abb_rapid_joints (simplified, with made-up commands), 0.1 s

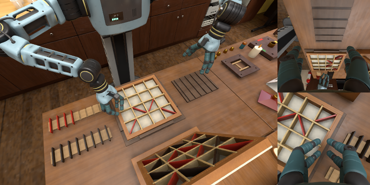R joints 94 64 -111 121 -112 54 -55, 471 -199 73, 34 19 -92, 48 -87 0, 14, tips 19 -15 131, 19 15 131, -19 16 131, -19 -15 131. L joints 105 67 -105 109 -71 76 39, 448 231 172, 0 -30 -95, 100 0 0, 112, tips 19 66 131, 19 -66 131, -19 -66 131, -19 66 131. Torso joints 680. Base. Camera 767 -214 622, -51 22 -83, 42 91 -1
T_ROB_R: MoveAbsJ [93.6,64.2,-111.4,121.1,-112.2,54.1,-55.0], v10, fine, tool0;
T_ROB_R: g_MoveTo 14.2;
T_ROB_R: Set_thumb [18.6,-15.2,131.0];
T_ROB_R: Set_index [18.6,15.2,131.2];
T_ROB_R: Set_middle [-18.6,15.6,131.0];
T_ROB_R: Set_ring [-18.6,-15.5,131.0];
T_ROB_L: MoveAbsJ [105.1,67.1,-104.8,109.4,-71.4,75.8,39.3], v10, fine, tool0;
T_ROB_L: g_MoveTo 111.7;
T_ROB_L: Set_thumb [18.7,66.1,131.1];
T_ROB_L: Set_index [18.6,-66.1,130.9];
T_ROB_L: Set_middle [-18.6,-66.2,131.0];
T_ROB_L: Set_ring [-18.6,66.3,131.0];
Set_torso [679.7];
Set_base [0.0,0.0,0.0];

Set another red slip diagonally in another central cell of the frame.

T_ROB_R: MoveAbsJ [93.4,76.7,-112.0,125.6,-114.5,55.4,-54.0], v500, fine, tool0;
T_ROB_R: g_MoveTo 14.4;
T_ROB_R: Set_index [18.6,15.4,131.2];
T_ROB_R: Set_middle [-18.6,16.1,130.9];
T_ROB_R: Set_ring [-18.6,-16.0,131.0];
T_ROB_L: MoveAbsJ [105.1,67.0,-104.8,109.4,-71.5,75.8,39.3], v10, fine, tool0;
T_ROB_L: Set_thumb [18.7,66.0,131.2];
T_ROB_L: Set_index [18.6,-66.0,130.9];
T_ROB_L: Set_middle [-18.6,-66.1,130.8];
T_ROB_L: Set_ring [-18.6,65.9,130.8];
